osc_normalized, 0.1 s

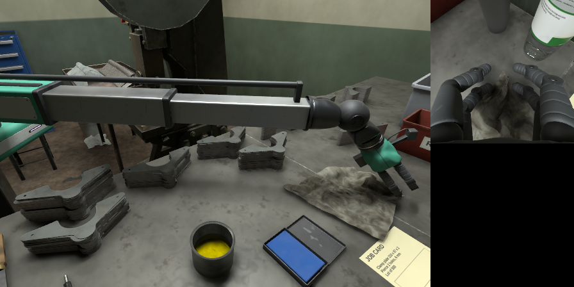R 1308 12 804, 68 -1 -74, -2 -100 0, 33, tips 18 -25 147, 18 25 147, -18 25 147, -18 -25 147. Camera 899 -538 1220, -12 85 -52, 99 14 -1

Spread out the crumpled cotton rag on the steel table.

[-0.010, 0.006, 0.052, -0.002, -0.075, 0.000, 0.38, 0.000, -0.009, 0.000, 0.000, 0.009, 0.000, 0.000, 0.009, 0.000, 0.000, -0.010, 0.000]
